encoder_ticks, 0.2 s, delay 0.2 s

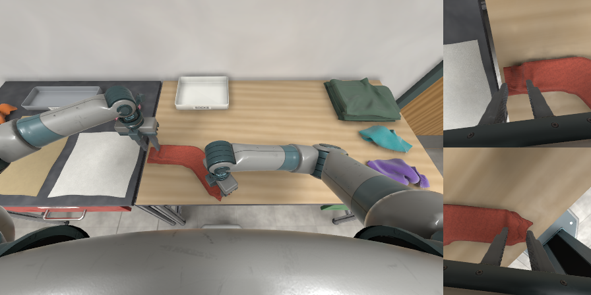R joints 42 15 -83 125 47 -109 155, 331 7 838, 0 0 -100, -83 -56 0, 40. L joints 51 53 -70 116 65 -88 60, 494 290 866, 0 0 -100, 1 -100 0, 40. Torso joints 801. Base. Head 0 60. Camera 122 2 1510, 50 0 -87, 0 -100 0
2531,2219,1109,3474,2584,806,3815,40,2628,2655,1248,3373,2782,1042,2728,40,801,0,0,2048,2049,2729

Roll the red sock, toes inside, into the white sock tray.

2530,2219,1108,3475,2581,805,3815,40,2629,2659,1253,3377,2791,1045,2726,40,801,0,0,2048,2049,2729
